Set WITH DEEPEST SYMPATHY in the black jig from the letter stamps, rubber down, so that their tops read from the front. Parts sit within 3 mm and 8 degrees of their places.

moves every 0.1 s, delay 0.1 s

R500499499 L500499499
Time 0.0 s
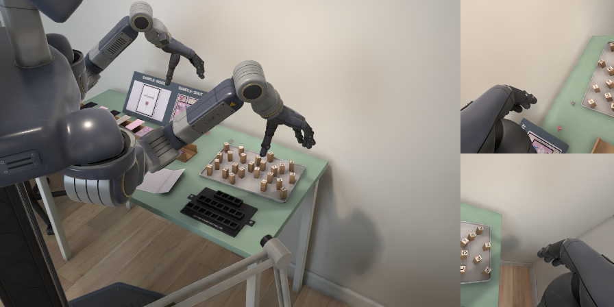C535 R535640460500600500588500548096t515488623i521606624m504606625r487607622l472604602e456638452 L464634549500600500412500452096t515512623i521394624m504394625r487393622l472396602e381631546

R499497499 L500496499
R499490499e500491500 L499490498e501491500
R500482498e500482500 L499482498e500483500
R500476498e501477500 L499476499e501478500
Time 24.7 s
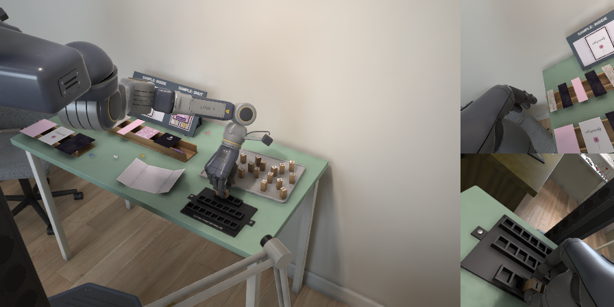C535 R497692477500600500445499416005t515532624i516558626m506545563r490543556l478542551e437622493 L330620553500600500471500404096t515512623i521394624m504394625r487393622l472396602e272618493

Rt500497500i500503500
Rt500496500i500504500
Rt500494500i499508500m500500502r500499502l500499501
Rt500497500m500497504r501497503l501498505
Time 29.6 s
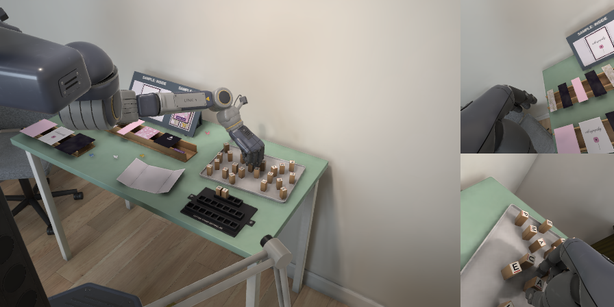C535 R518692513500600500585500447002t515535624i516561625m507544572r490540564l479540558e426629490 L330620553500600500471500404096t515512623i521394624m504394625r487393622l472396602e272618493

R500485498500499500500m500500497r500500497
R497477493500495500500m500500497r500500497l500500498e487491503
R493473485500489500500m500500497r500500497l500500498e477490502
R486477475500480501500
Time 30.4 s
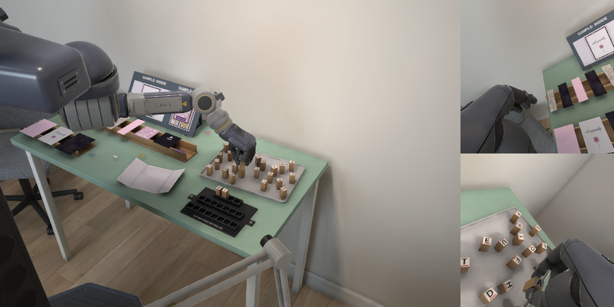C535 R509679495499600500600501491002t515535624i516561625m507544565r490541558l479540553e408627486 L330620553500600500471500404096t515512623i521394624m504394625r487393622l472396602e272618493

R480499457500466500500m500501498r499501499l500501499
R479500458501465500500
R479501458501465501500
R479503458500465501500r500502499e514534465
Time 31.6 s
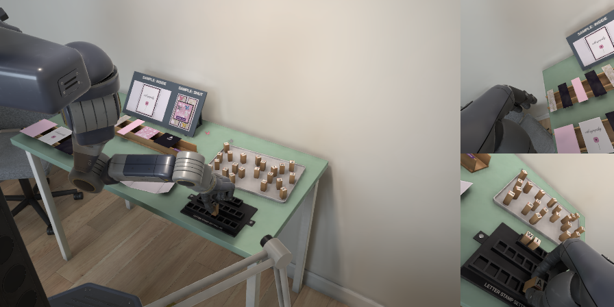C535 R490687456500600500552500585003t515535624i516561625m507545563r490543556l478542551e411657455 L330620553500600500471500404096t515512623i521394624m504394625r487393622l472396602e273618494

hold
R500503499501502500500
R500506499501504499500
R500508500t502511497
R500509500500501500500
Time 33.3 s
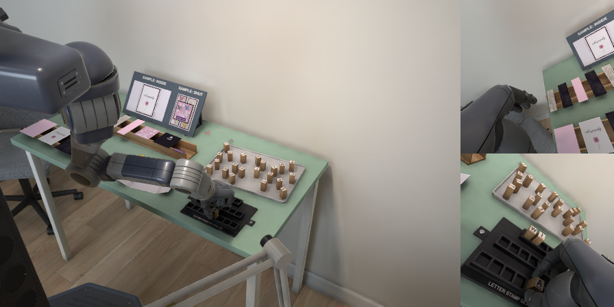C535 R490692456500600501556499583008t515532624i516564625m507545563r490543556l478542551e409655458 L330620553500600500471500404096t515512623i521394624m504394625r487393622l472396602e273618494

Ri499502500m500500506l501498505
Rm500500506r500498507l500499504
Rm499500506r500500504
R500498499m499500502r500500503l500500502
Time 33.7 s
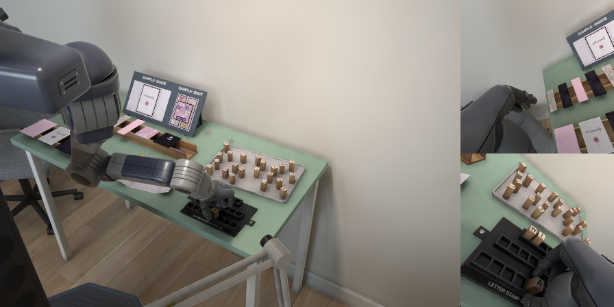C535 R490692456501600501556499583015t515526624i515568625m507545569r490541561l478540555e409655458 L330620553500600500471500404096t515512623i521394624m504394625r487393622l472396602e273618494

R500493499m500500502r500500502
R500486500m500500502r500500502
R501478502m500500502r500500502l500500502
R503475506501502500500r500500502
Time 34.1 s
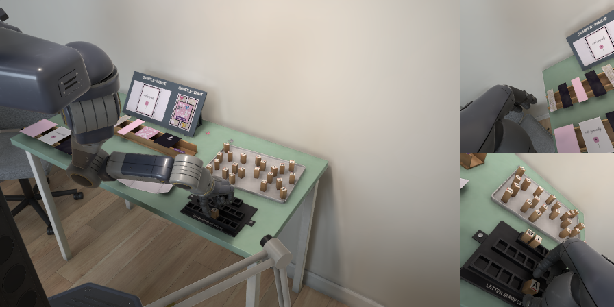C535 R490688456501600500556499583015t515526624i515568625m506544572r490541564l478540557e409655458 L330620553500600500471500404096t515512623i521394624m504394625r487393622l472396602e273618494

R508481519500505500500m500499501
R512489533500507500500r500499501l501500501
R515495544500509500500
R517499549500510500500m500500501l501499501
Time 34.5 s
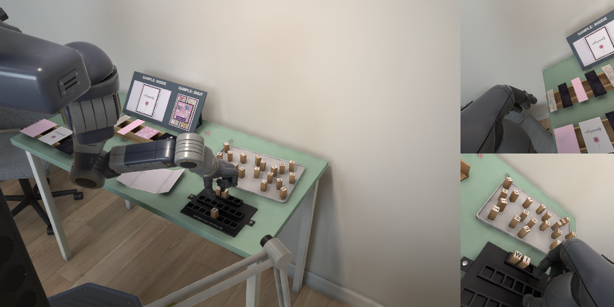C535 R493681467500600500562499578015t515526624i515568625m506543574r490540566l478540559e410656457 L330620553500600500471500404096t515512623i521394624m504394625r487393622l472396602e273618494

R518500551500511500500
R518500552501511500500
R518500552501511500500
R519500552500511500500
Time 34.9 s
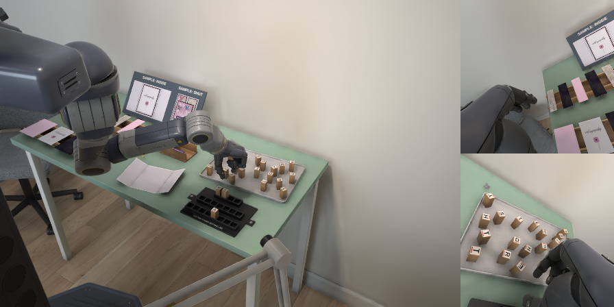C535 R500681489499600500574500567015t515526624i515568625m506543574r490540566l479539560e410652464 L330620553500600500471500404096t515512623i521394624m504394625r487393622l472396602e273618494

R519501552500511499500e506477530
R518502551500511499500e507476529
R517503549500510499500e510478524
R515505544501509499500e512482519
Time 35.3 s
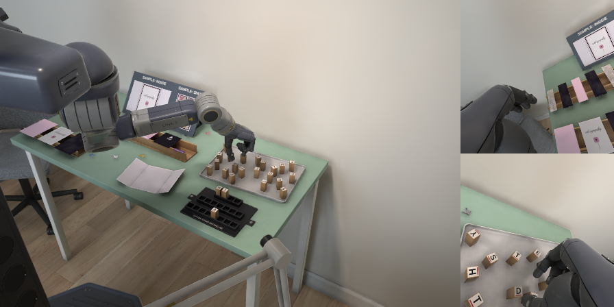C535 R508681512500600500584501554015t515526624i515568625m506543574r490540566l479539560e413642477 L330620553500600500471500404096t515512623i521394624m504394625r487393622l472396602e272618494

R510508530501506500500
R505510515500503500500
R502507505
hold
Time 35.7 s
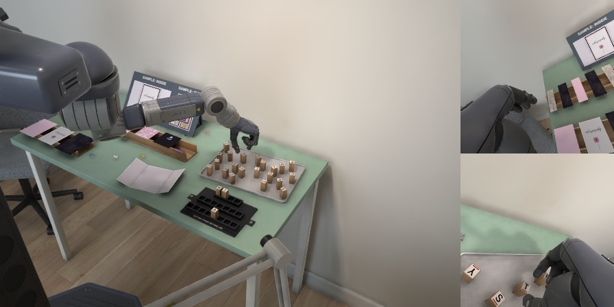C535 R511684524500600499588500548015t515526624i515568625m506543574r490540566l479539560e417637483 L330620553500600500471500404096t515512623i521394624m504394625r487393622l472396602e272618493

hold
hold
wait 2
R501507499501501500500
R501515499
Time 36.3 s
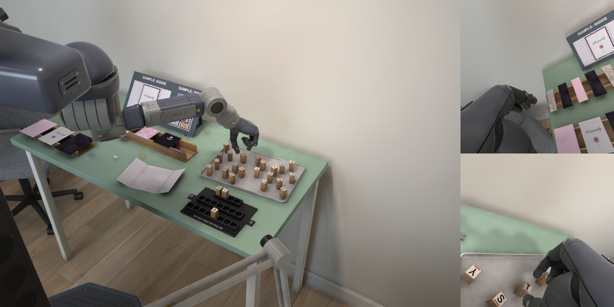C535 R511685524500600500588500548015t515526624i515568625m506543574r490540566l479539560e417637483 L330620553500600500471500404096t515512623i521394624m504394625r487393622l472396602e272618493

R500517499
R500514499
R500508499
hold
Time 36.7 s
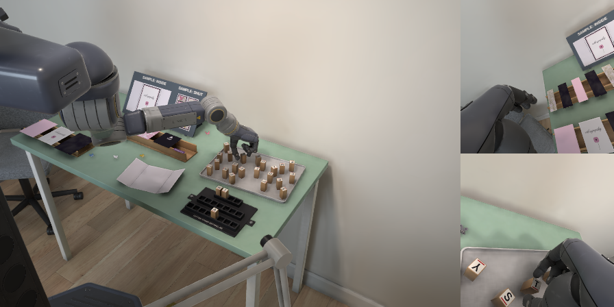C535 R511692524500600500588500547015t515526624i515568625m506543574r490540566l479539560e418640481 L330620553500600500471500404096t515512623i521394624m504394625r487393622l472396602e272618493

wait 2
Rt500505500i500496500
hold
Rt499505500i500495500
Rt499504500i500495500
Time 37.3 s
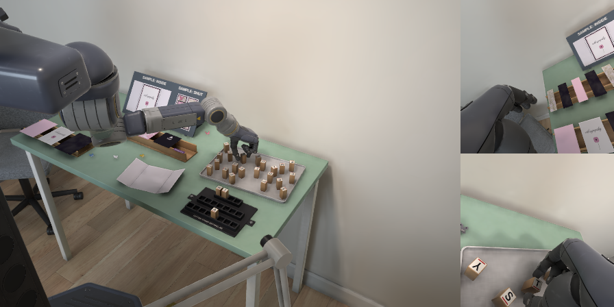C535 R511692524500600500588500547010t515529624i515565625m506543574r490540566l479539560e418640480 L330620553500600500471500404096t515512623i521394624m504394625r487393622l472396602e272618493

Rt500504500i501495500
Rt500505500i500495500
Rt500502499i500498499
Rt501506498i501494498m500500499r500500499l500500499
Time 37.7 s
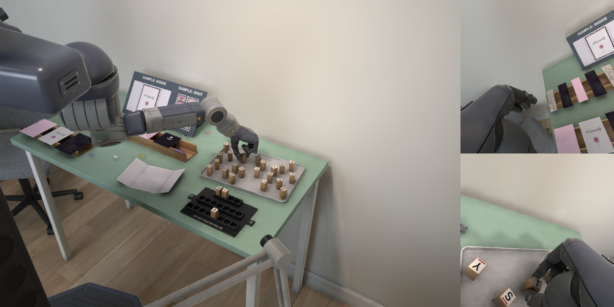C535 R511692524500600500588500547004t515533625i515561626m506543574r490540566l479539560e418640480 L330620553500600500471500404096t515512623i521394624m504394625r487393622l472396602e273618493

Rt501510497i502490497m500500497r500500497l500500497
Rt501511496i502489496l501500497
R501497499t501512496m500500497r500500497
R500492499i501489496m500500497r500500497l501501497
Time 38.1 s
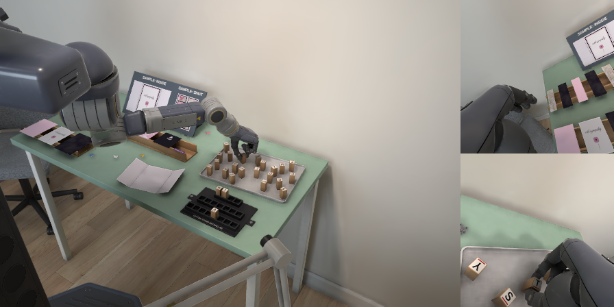C535 R511692524500600500588500547003t515533624i516559625m506544572r490540563l479539557e418640480 L330620553500600500471500404096t515512623i521394624m504394625r487393622l472396602e273618493

R499484494500499500500m500500497
R497476487500496500500t501511497m500500497r500500497l500500498e496495503
R496475476500493500500m500500497r500500497l500500498
R493480464500489500500
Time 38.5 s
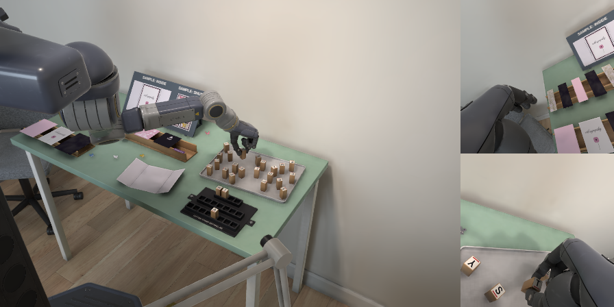C535 R511684520500600500586499550003t515534624i516559625m507544568r490540560l479540554e416639481 L330620553500600500471500404096t515512623i521394624m504394625r487393622l472396602e272618493

R491487454500486501500m500500497r500501498l500501498
R490492451500485501500e501517484
R490496450500485500500m500500497r500501499e504517483
R490499450500485500500e508518481
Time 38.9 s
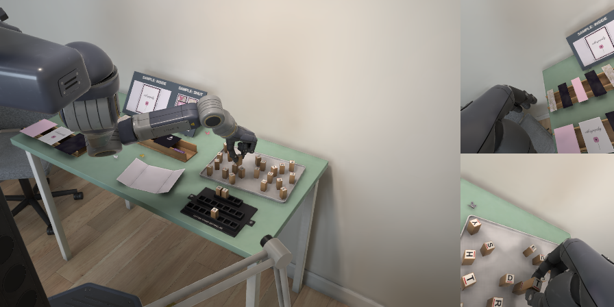C535 R507679501501600500575499567003t515534624i516559625m507544565r491540558l479540552e415645475 L330620553500600500471500404096t515512623i521394624m504394625r487393622l472396602e272618493

R490502451500485501500m500501498r499501499l500501499e511519481
R491503452500485501500e513517481
R492506459500488501500e511514482
R494510470500492501500r500501499e507511485
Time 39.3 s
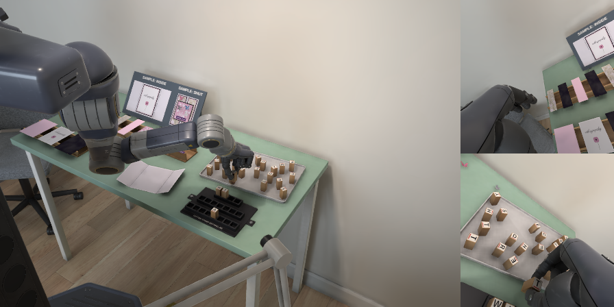C535 R503679480501600500558499581003t515534624i516559625m507545563r490541557l478541551e419653467 L330620553500600500471500404096t515512623i521394624m504394625r487393622l472396602e273618493

R497514483500495501500e502507490
R499514493
R500511498
hold
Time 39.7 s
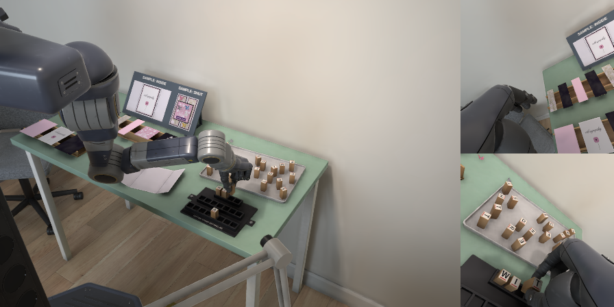C535 R502685474500600501553499585004t515534624i516559625m507545563r490542556l478541551e420656462 L330620553500600500471500404096t515512623i521394624m504394625r487393622l472396602e273618493

R500501499499500500500
hold
R500500499500500500500
R501501499500501500500
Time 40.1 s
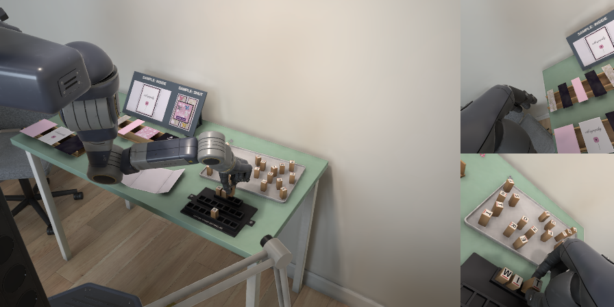C535 R502685474500600500553500585004t515534624i516559625m507545563r490542556l478541551e420656461 L330620553500600500471500404096t515512623i521394624m504394625r487393622l472396602e273618493

R501503500500502500500
R500505500501502500500
R500506499
R500507499500501500500
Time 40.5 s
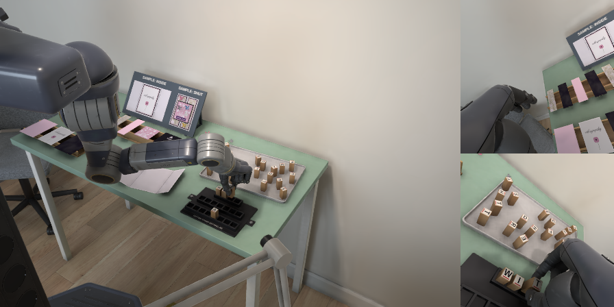C535 R502687474500600500555500584004t515534624i516559625m507545563r490542556l478541551e419656462 L330620553500600500471500404096t515512623i521394624m504394625r487393622l472396602e273618493

R500508499
R500509499
R500508499
R501505499
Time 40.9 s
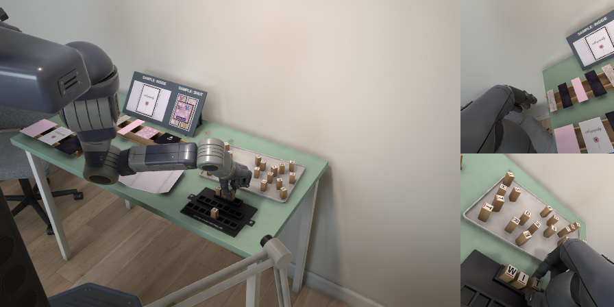C535 R502691474500600500555500583004t515534624i516559625m507545563r490542556l478541551e417656461 L330620553500600500471500404096t515512623i521394624m504394625r487393622l472396602e273618493

hold
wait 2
Rt501506499i501495499
Rt501500500i500499500
Rt500498500i500501500
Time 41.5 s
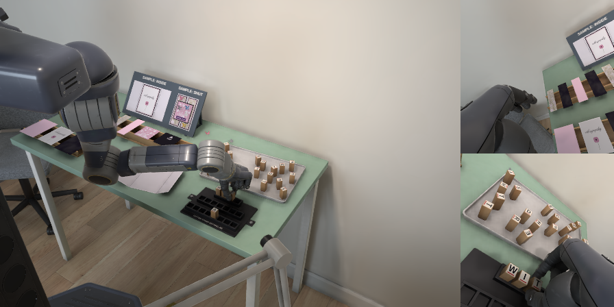C535 R502692474500600500555500583004t515533624i516560625m507545563r490542556l478541551e417656461 L330620553500600500471500404096t515512623i521394624m504394625r487393622l472396602e273618493

Rt500497500i500502500
Rt500497500i500504500
Rt500496500i500505500m500500502r500499502l500499501
Rt500496500m500500504r500497503l501497503
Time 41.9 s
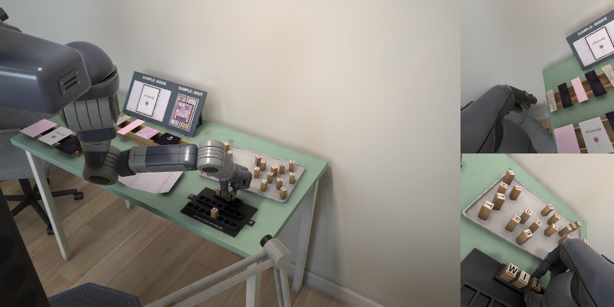C535 R502692474500600500555500583008t515530624i516562625m507545563r490542556l478541551e417656461 L330620553500600500471500404096t515512623i521394624m504394625r487393622l472396602e273618493

Ri499503500m500499504r500499506l500498505
Rm500499507l500499503
Rm500500504r500500503l500500502
R500496499m499501504r500500502l501500502
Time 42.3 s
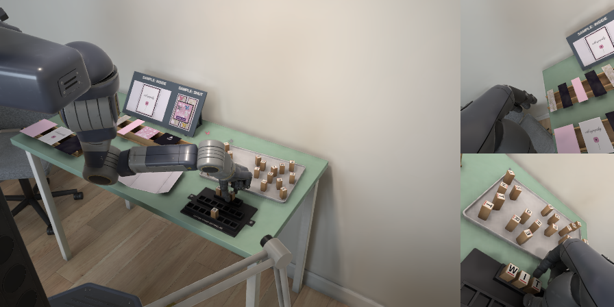C535 R502692474500600500555500583014t515527624i515567625m507544568r490540562l478539555e417656461 L330620553500600500471500404096t515512623i521394624m504394625r487393622l472396602e273618493

R500489499m499500502r500500502
R500482501m500500502r500500502
R501476503500499500500m500500502r500500502l500500502
R502478513m500500502r500500502e508496510
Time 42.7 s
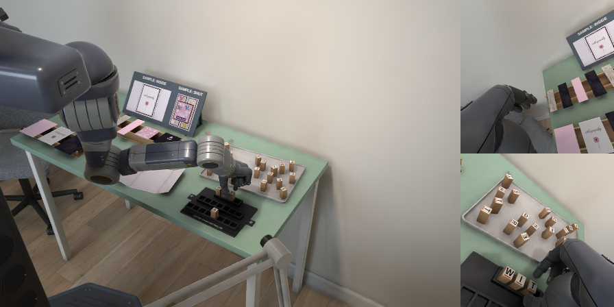C535 R502687475500600500555500583014t515526624i515567625m506544572r490540564l479539557e418656461 L330620553500600500471500404096t515512623i521394624m504394625r487393622l472396602e273618493

R504486528500498500500l500500502e505492515
R505494542500496500500e503490516
R506498551500496500500m500500501e503489517
R506501552501496500500e504488517
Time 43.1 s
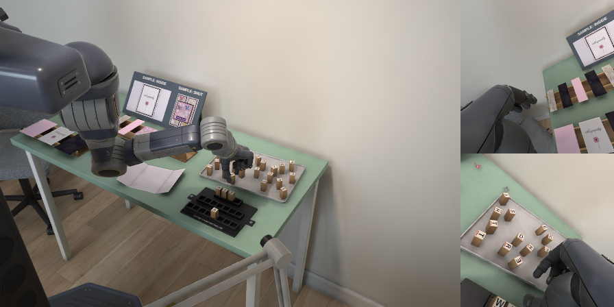C535 R503681486500600500552500586014t515526624i515567625m506544574r490540566l479539559e421653467 L330620553500600500471500404096t515512623i521394624m504394625r487393622l472396602e273618494

R506504548501496500500e504489515
R505507537500497500500e504492510
R503509522e501497504
R501508509501499499500e499500500
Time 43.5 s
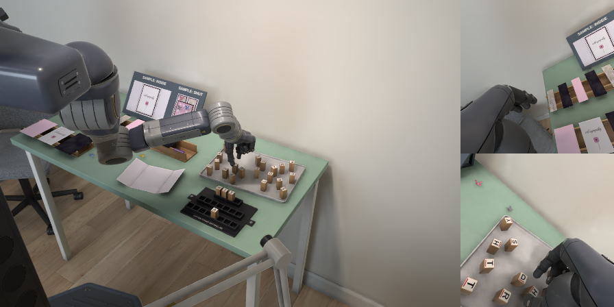C535 R505682507499600499547501588014t515526624i515567625m506544574r490540566l479539560e423648473 L330620553500600500471500404096t515512623i521394624m504394625r487393622l472396602e273618493

R500504502
hold
hold
hold
